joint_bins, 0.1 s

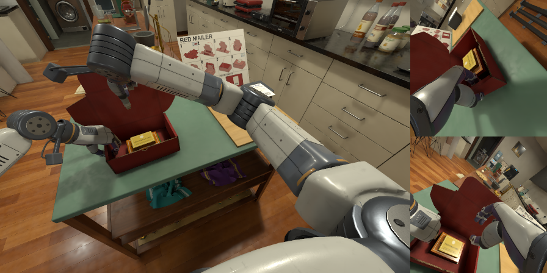R joints 79 13 -60 98 34 -100 60, 609 14 1007, 21 1 -98, 98 5 21, 35, tips 15 21 125, 23 71 126, 7 71 125, -10 40 66, -21 39 60. L joints 66 41 -64 91 87 -67 -40, 589 129 825, 15 6 -99, -17 99 4, 5, tips 14 -39 123, 23 -58 125, 7 -60 125, -10 -43 56, -22 -42 51. Torso joints 576. Base. Camera 123 -32 1288, 63 -28 -72, -40 -91 0

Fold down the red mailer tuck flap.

136 127 130 125 130 128 127 76 128 130 127 128 127 128 128 127 127 128 128 127 128 128 128 128 128 128 128 128 128 128 0 128 128 128 128 128 128 128 128 128 128 128 128 128 128 128 128 128 128 128
